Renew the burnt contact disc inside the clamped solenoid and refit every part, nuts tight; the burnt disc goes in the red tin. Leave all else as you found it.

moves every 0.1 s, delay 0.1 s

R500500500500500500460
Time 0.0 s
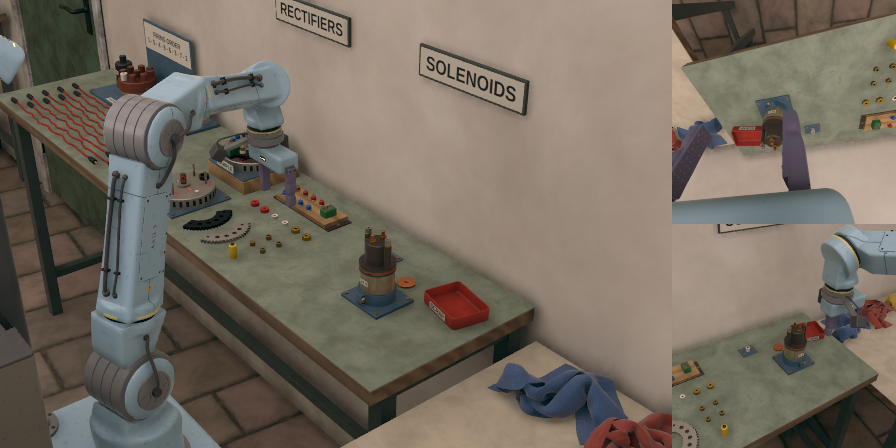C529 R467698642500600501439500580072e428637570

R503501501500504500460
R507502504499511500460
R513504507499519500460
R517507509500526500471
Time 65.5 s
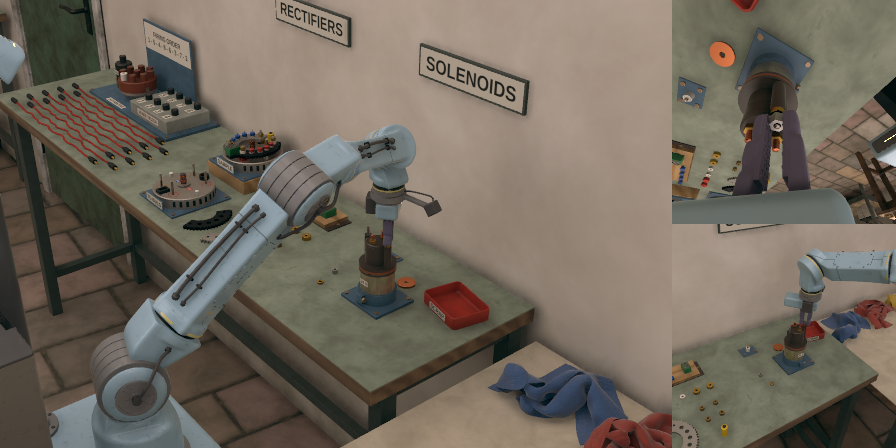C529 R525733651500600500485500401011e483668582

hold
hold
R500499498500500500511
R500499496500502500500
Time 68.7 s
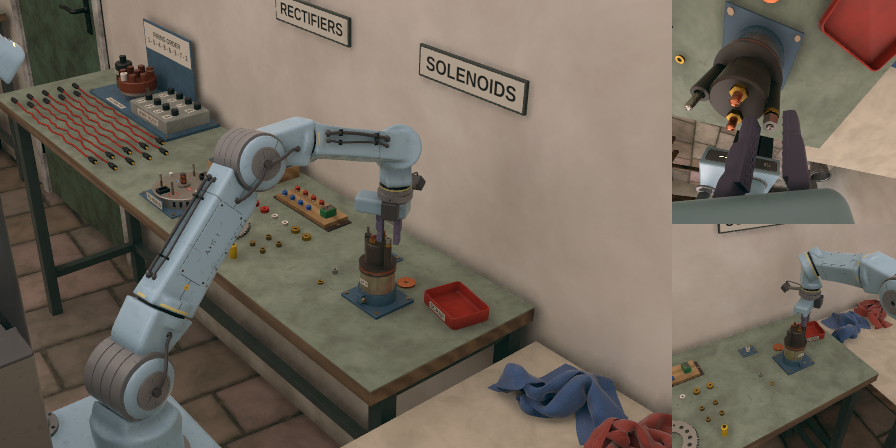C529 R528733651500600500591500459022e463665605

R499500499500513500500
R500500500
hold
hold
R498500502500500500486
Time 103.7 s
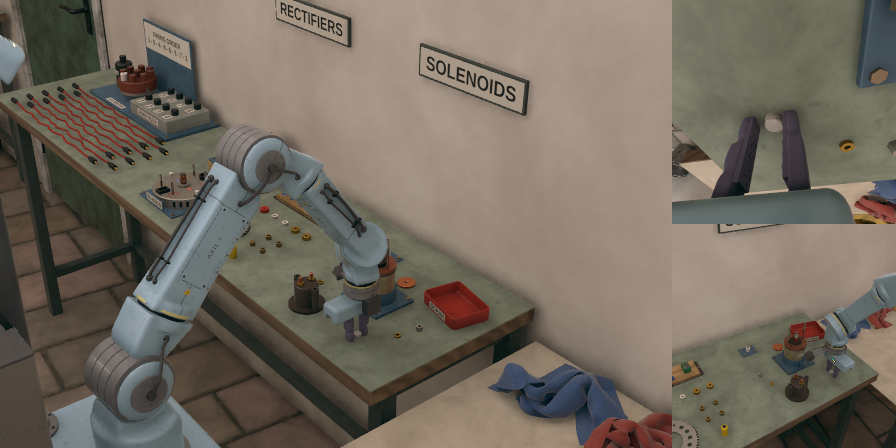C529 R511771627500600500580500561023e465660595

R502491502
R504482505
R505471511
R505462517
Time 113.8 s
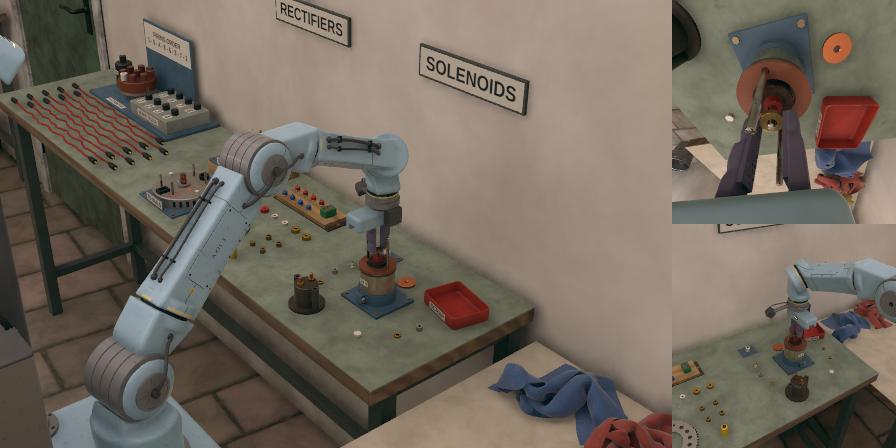C529 R522739660500600500579499561021e465667606

R500467496
R499465491
R499474484
R499488477
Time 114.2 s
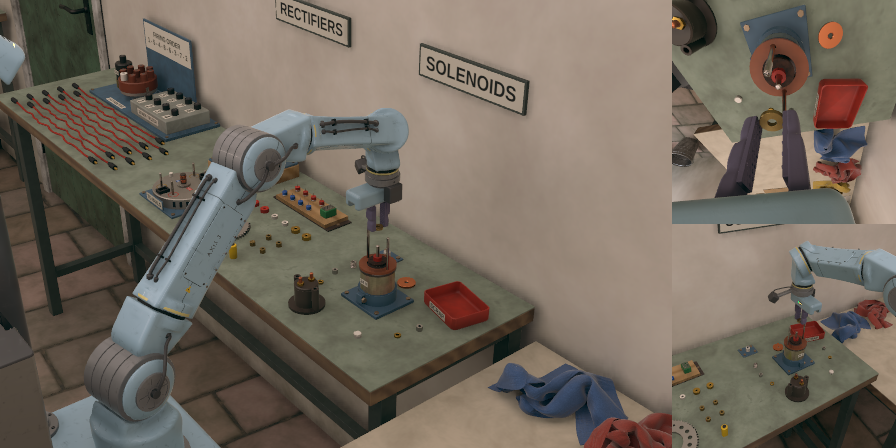C529 R522725658501600500579499561021e463664603

R498507470
R497522464
R497532464
R497538464
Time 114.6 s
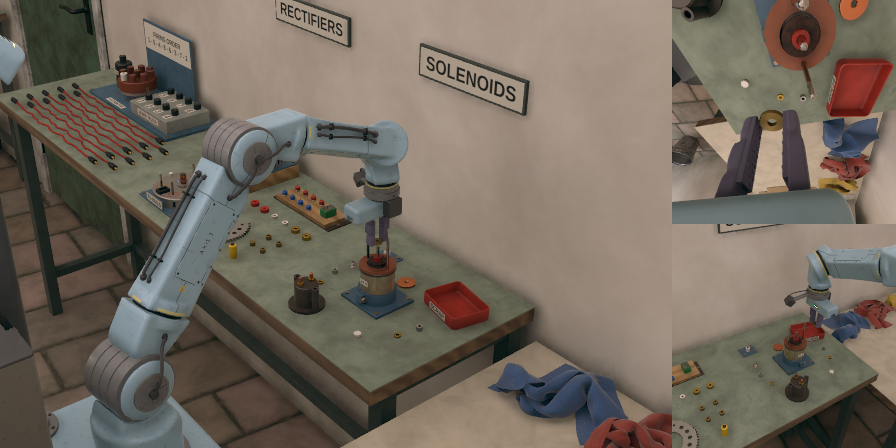C529 R521730644501600500579499561021e460657595

R498540468
R497543468
R497543470
R497544471500500501500
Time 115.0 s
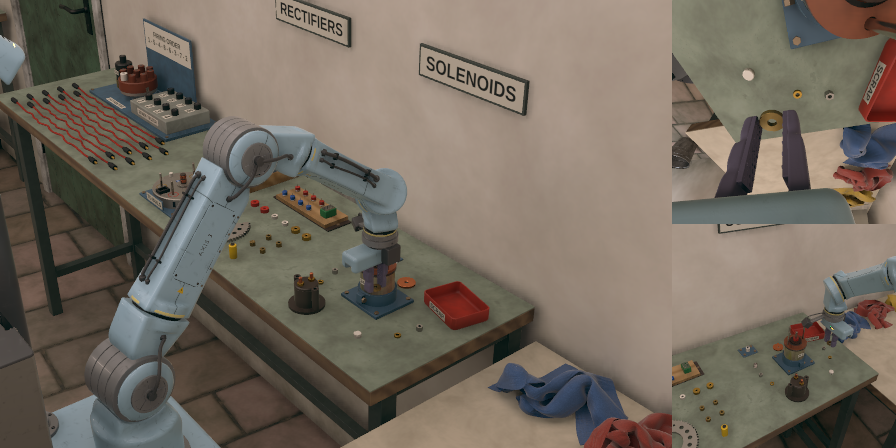C529 R520748630501600500579499561021e461655591

R498541475e516507495
R499537479
R499529484
R499520490
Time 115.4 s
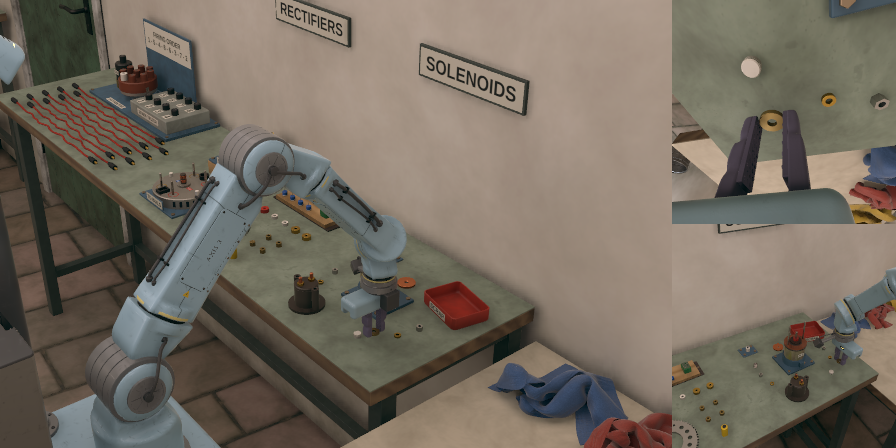C529 R519765619500600500580500561021e467658589

R499513495
R500509499
R500505501
R500501500
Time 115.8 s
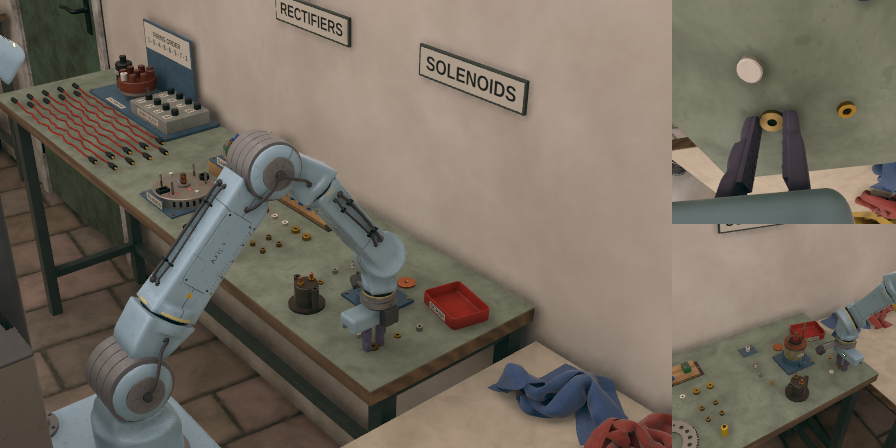C529 R519771618500600500580500561021e470660590

hold
hold
R500501500500500500510
R500501500500500500508
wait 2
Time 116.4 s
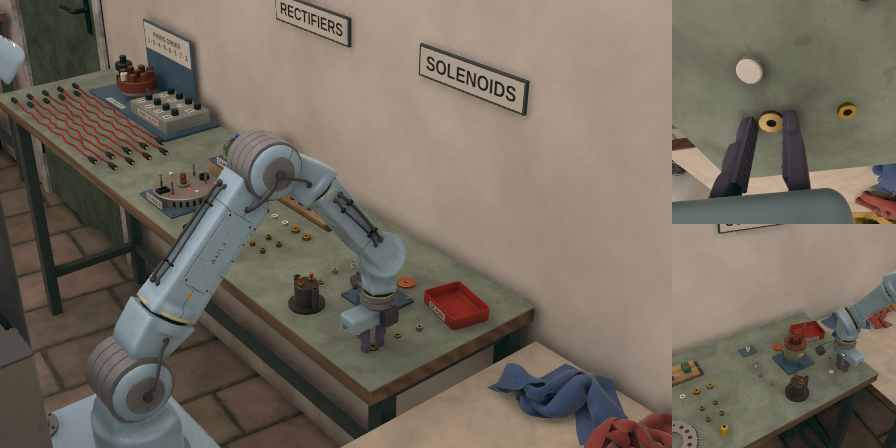C529 R519771618500600500579500561029e470661590

R501494501
R502484502
R502470505
R501459509
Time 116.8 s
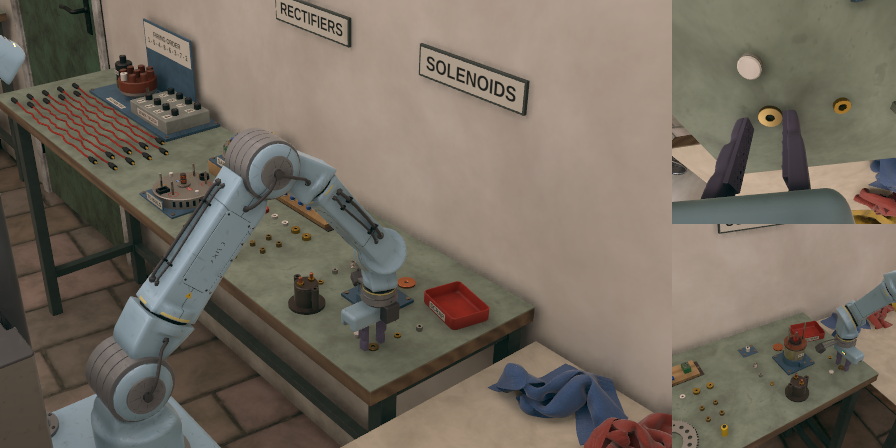C529 R519768618500600500579500561029e469659589

R501451514
R501450519
R502452524
R503454529
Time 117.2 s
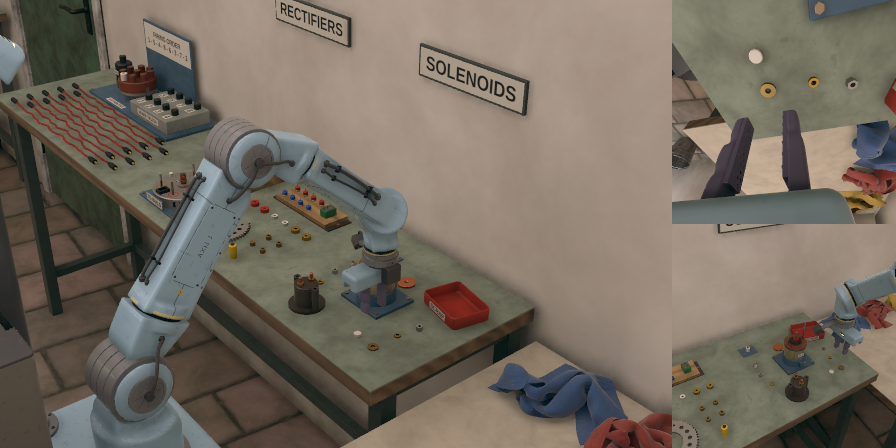C529 R519748624500600500579500561029e461653587

R503458533
R503462538
R504471542
R504481545
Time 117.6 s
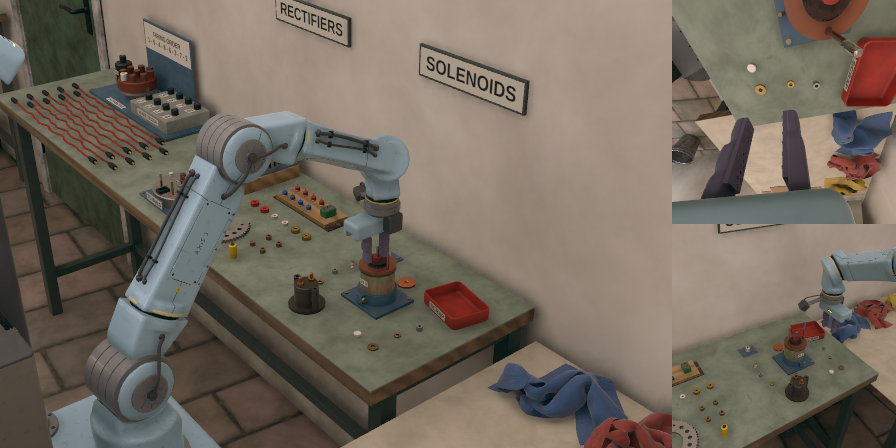C529 R521729638500600500579500561029e458654591

R503498542
R503514536
R502530528
R502540518
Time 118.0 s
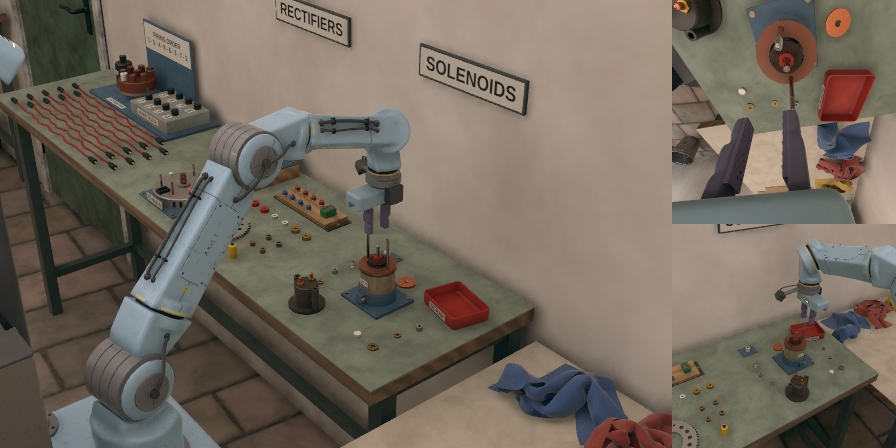C529 R522726655499600500579500561029e462662601

R500540509
R500532504
R499522501e505505501
R499513499
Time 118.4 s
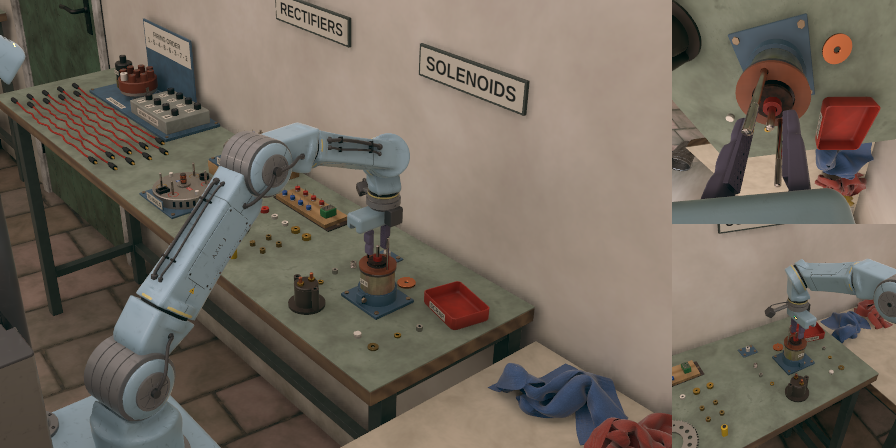C529 R522742660499600500579500561029e465668607

R499507498
hold
hold
hold
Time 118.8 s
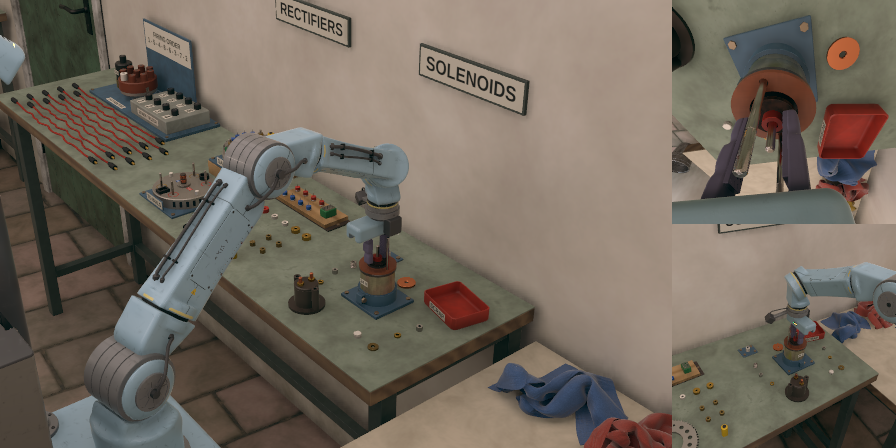C529 R522746660500600500579500561029e466669606

R500500499500500500485
R499500499
hold
hold
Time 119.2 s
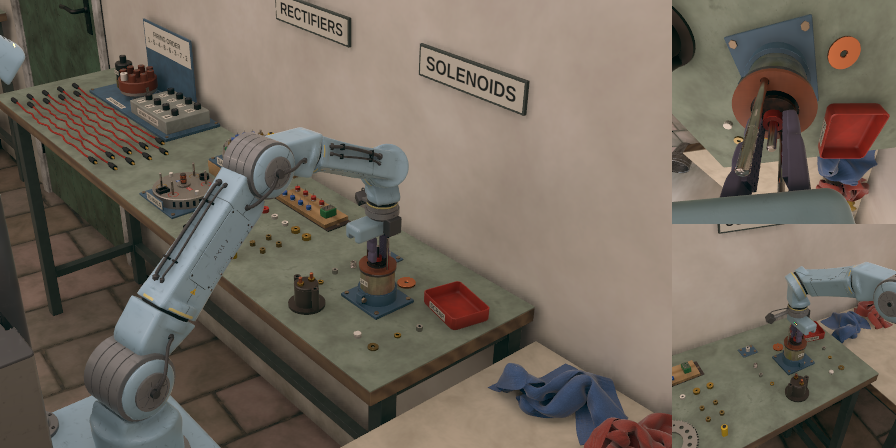C529 R522746660500600500579500561018e466669606

R500500500500500500493
hold
hold
hold
R500491500
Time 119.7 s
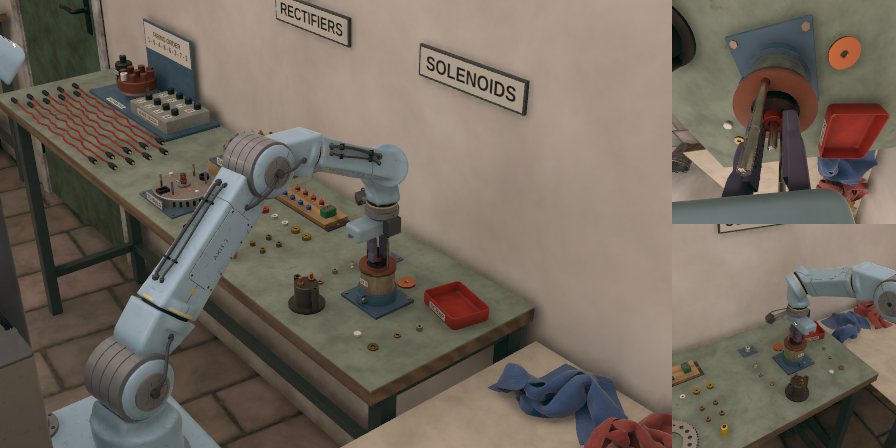C529 R522746660500600500579500561017e466669606

R500482500
R500477500
R500476501
R499468502
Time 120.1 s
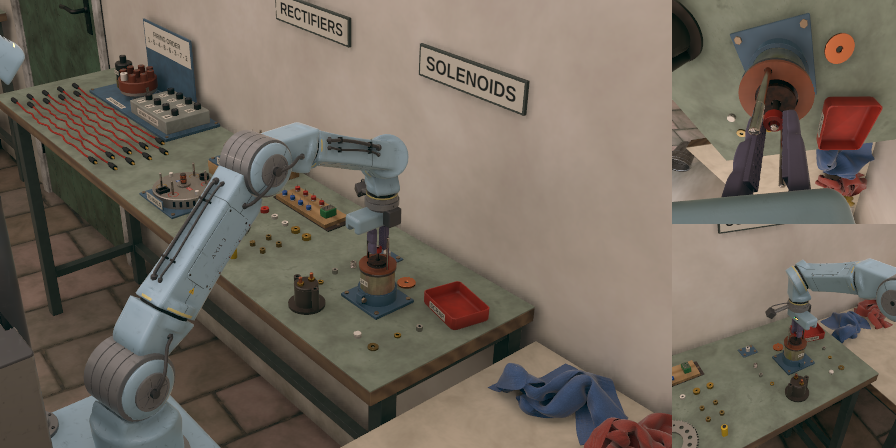C529 R522740660500600500579500561017e465667605

R496461503
R490467507
R485480512
R478498518
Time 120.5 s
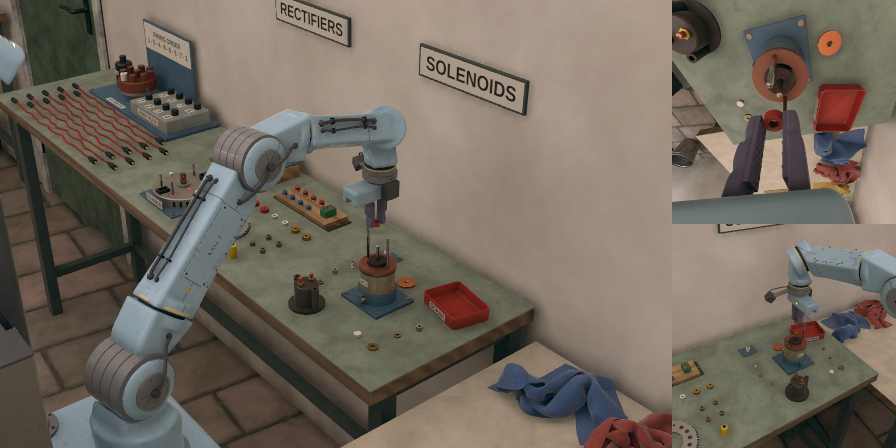C529 R520725661500600501579500561017e462664604

R473513521
R470529523
R470538523
R472543522
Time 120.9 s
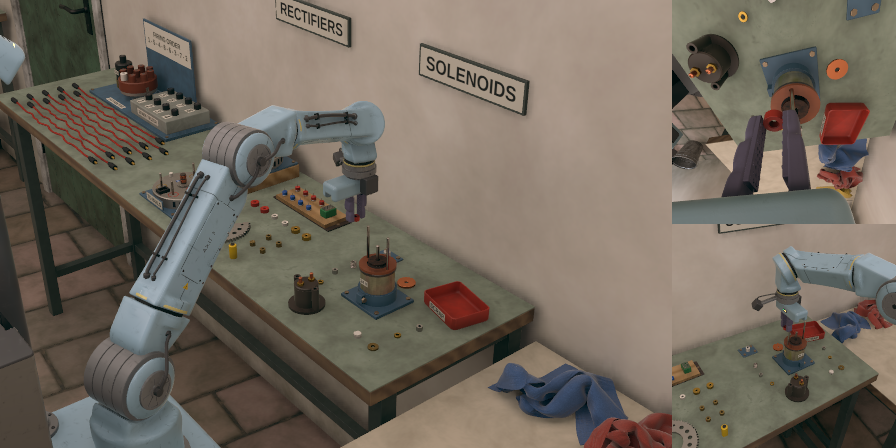C529 R509730670500600500579500561017e457664609

R474543521
R475545520500500500500
R475546519
R478543516
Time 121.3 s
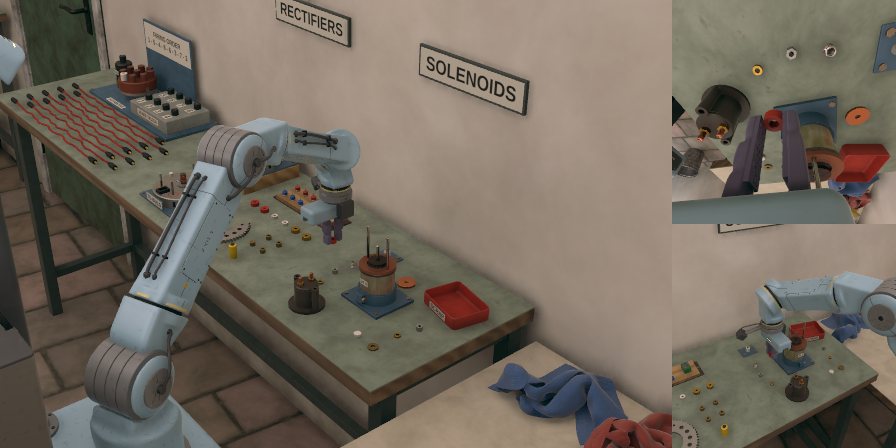C529 R497749680500600500579500561017e454670617

R481540514e498517516
R487531511e500514512
R491523507e500510509
R495515503e500506505
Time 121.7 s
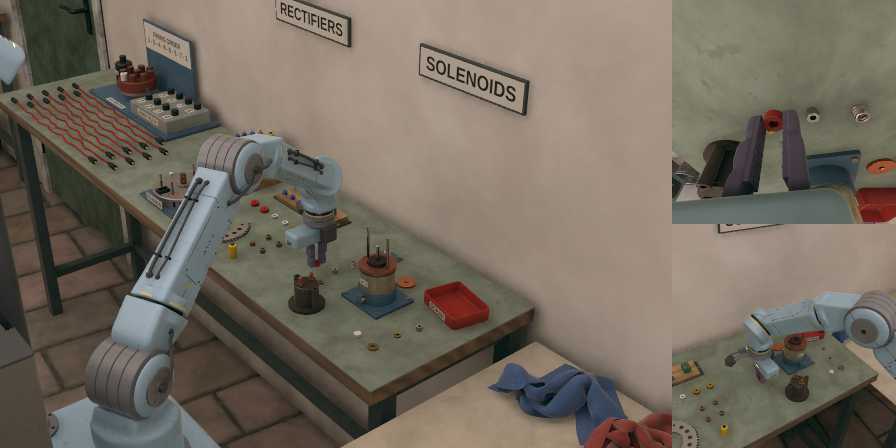C529 R489766686500600500580500561017e452677624

R498510500e501505503
R501504500e501502501
R501501500e501501500
hold
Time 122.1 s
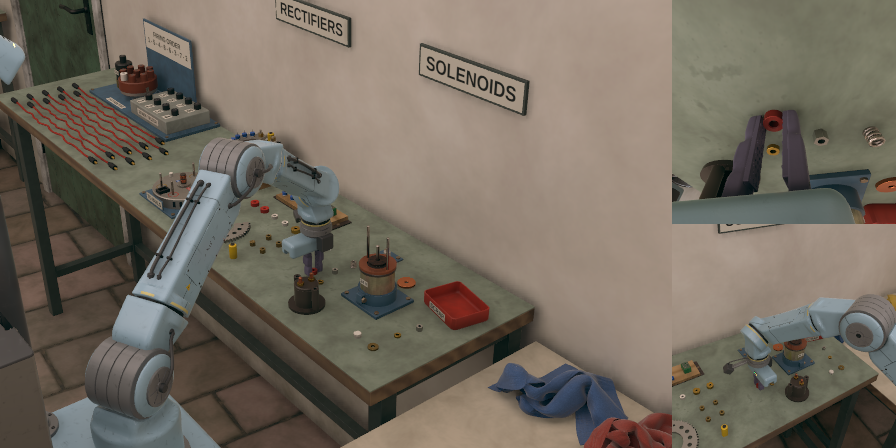C529 R488770687500600500580500561017e453679625

hold
R500501500500500500531
hold
hold
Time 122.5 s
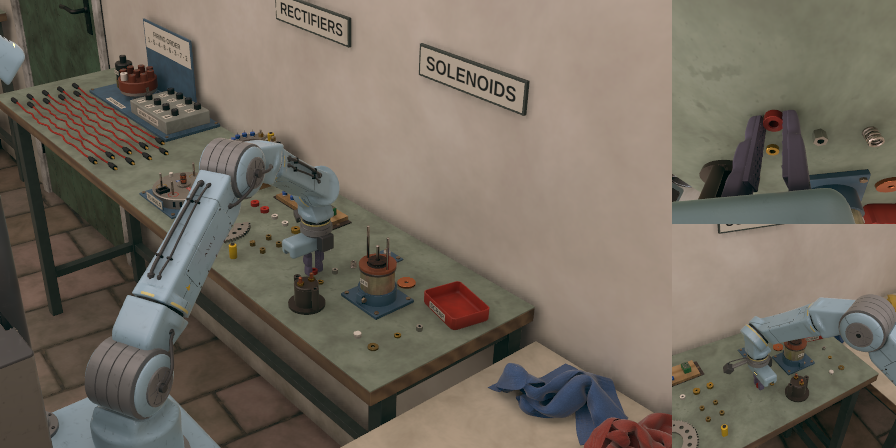C529 R488770687500600500580500561020e453679625

hold
hold
hold
R500498500
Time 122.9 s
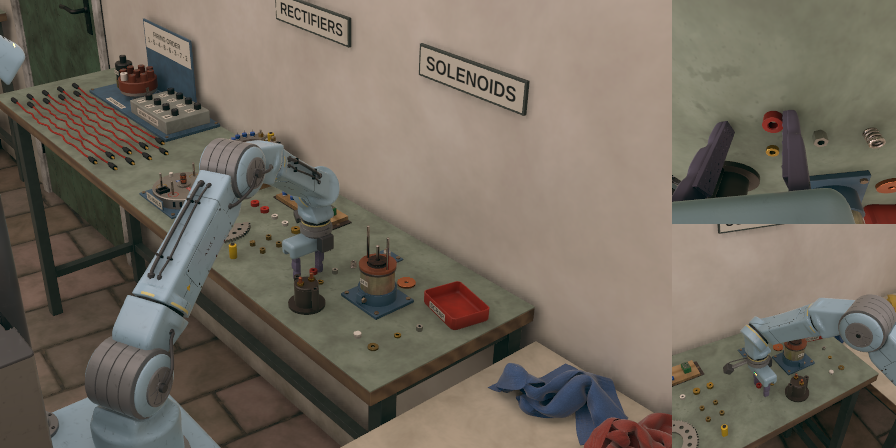C529 R488771687500600500580500561048e453679625

R502489501
R504477501
R507464498
R510454494
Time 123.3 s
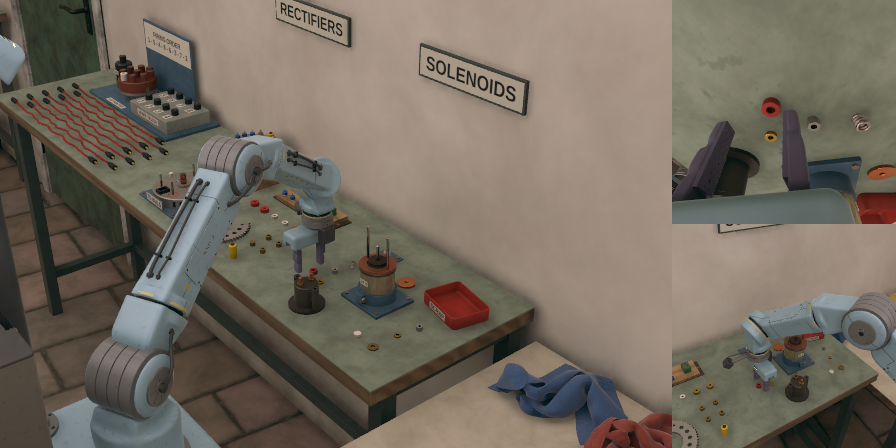C529 R489764687499600500580500561048e452677624

R515450490
R519450488
R523454485
R527457482
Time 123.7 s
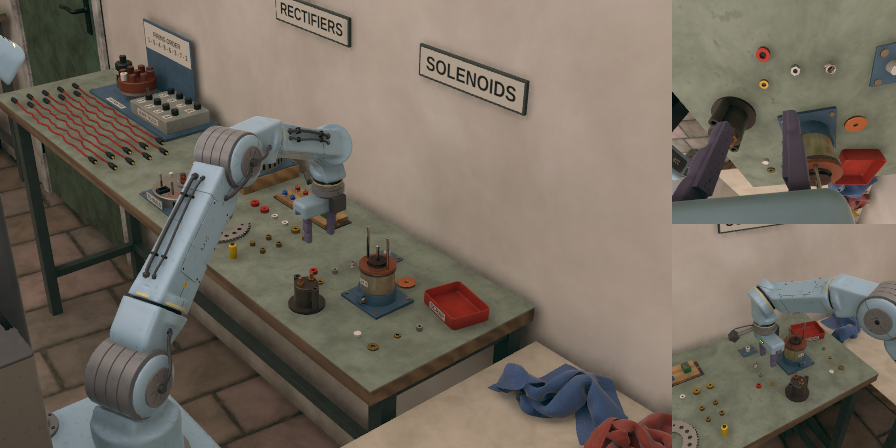C529 R496742682500600500579500561048e452670618

R531461479
R535467476
R537477474
R536490474
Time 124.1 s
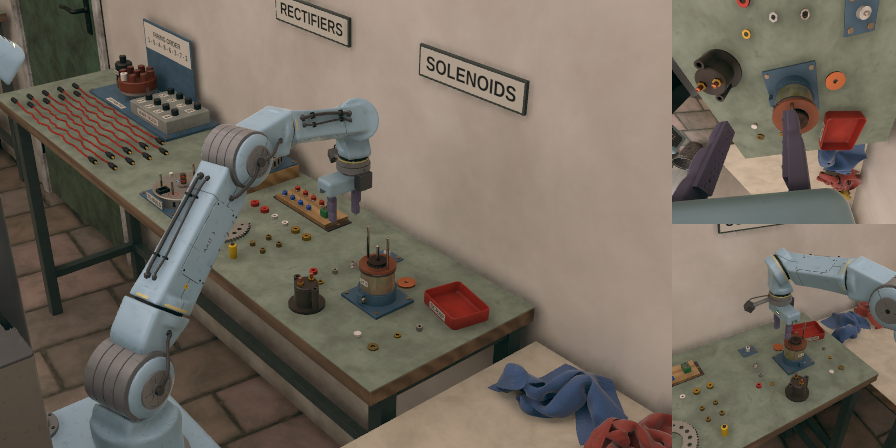C529 R510727673500600500579500561048e457666611

R532507478
R525523482
R518537488
R512542493e513509500
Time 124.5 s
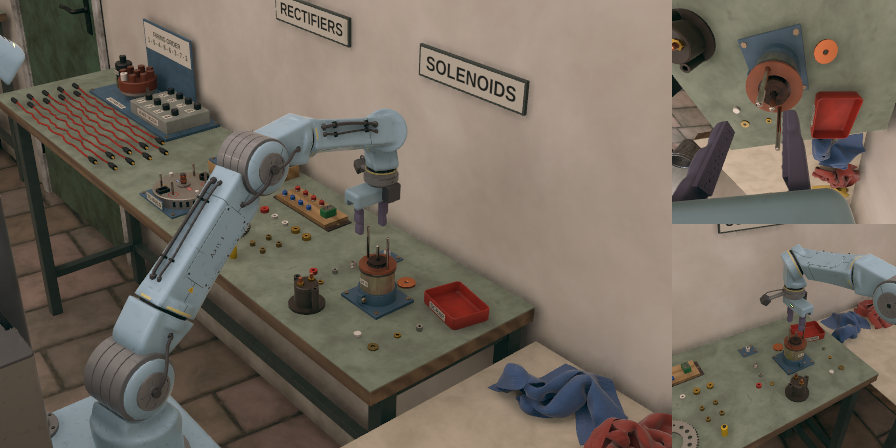C529 R522732663500600500579500561048e464668607

R505535497
R502525498
R499517499
R498510499
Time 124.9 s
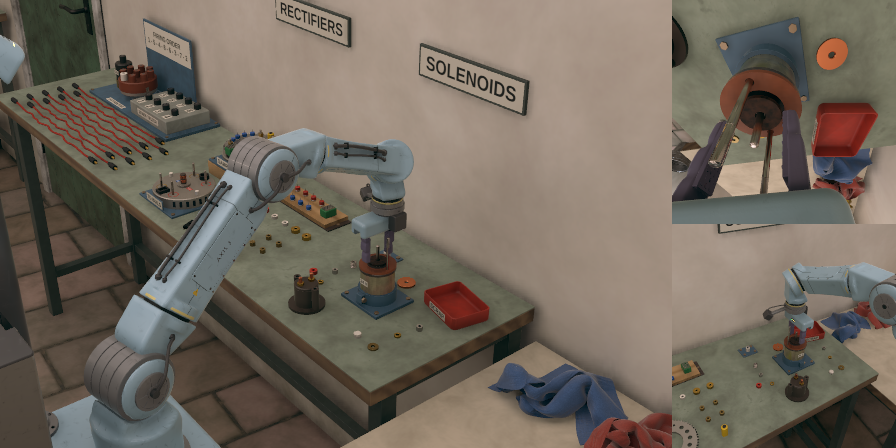C529 R525746662500600500579500561048e468671608

hold
hold
hold
R500500500500500500487
hold
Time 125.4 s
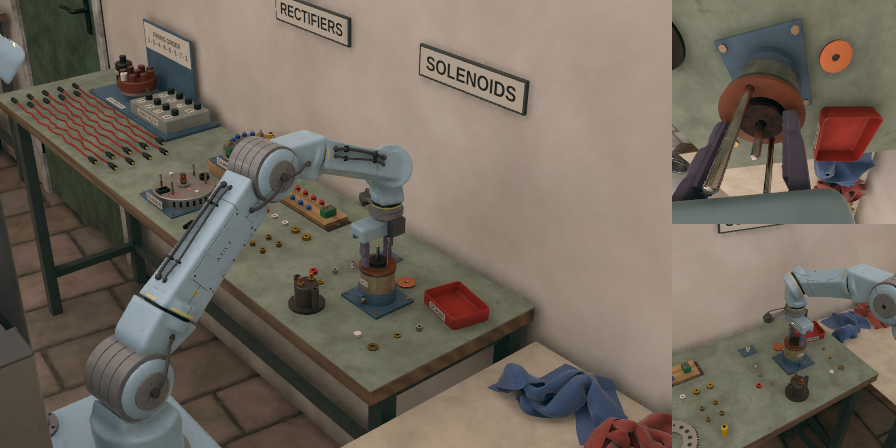C529 R524747662500600500579500561048e468671608

hold
hold
R500500500500500500492
hold
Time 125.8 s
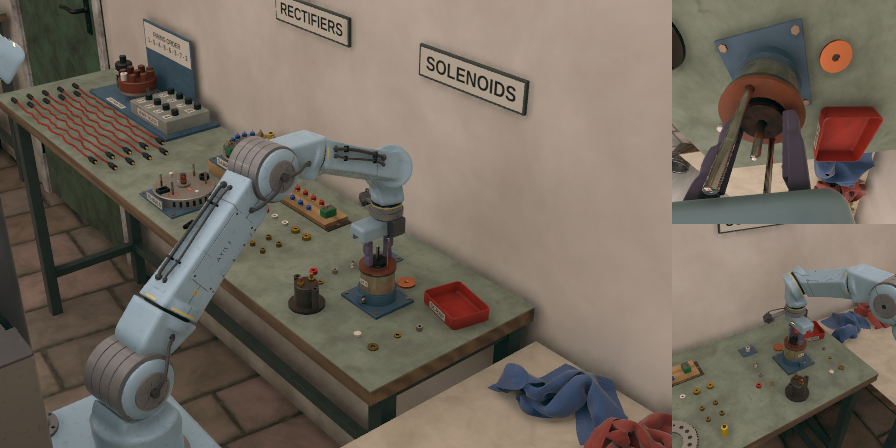C529 R524747662500600500580500561039e468671608

hold
R500500500500500500504
hold
hold
